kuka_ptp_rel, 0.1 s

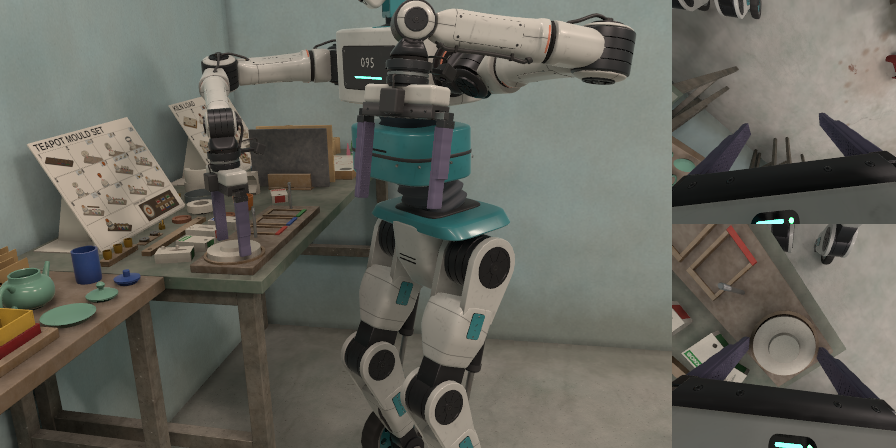R joints 91 24 -106 93 -90 74 -107, 466 -87 47, 0 0 -100, 7 100 0, 127. L joints 140 83 -124 116 -87 93 -134, 405 421 233, 20 6 -98, -26 97 0, 128. Torso joints 364. Base. Camera 1024 1227 496, -51 -81 -29, -84 55 -6

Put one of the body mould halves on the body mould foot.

R: PTP_REL {A1 1.39, A2 1.75, A3 0.66, A4 2.08, A5 0.75, A6 1.18, A7 1.94}
R: GRIP(86.9)
